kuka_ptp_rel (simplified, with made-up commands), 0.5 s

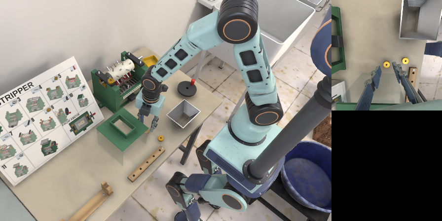R joints -40 28 -12 127 13 27 90, 358 188 819, -1 1 -100, -95 -30 0, 41. Torso joints 319. Base. Camera -7 683 1749, 31 -52 -80, -75 -64 13

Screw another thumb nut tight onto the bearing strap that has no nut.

PTP_REL {A1 1.61, A2 4.27, A3 1.86, A4 -0.22, A5 1.76, A6 -4.07, A7 -1.63}
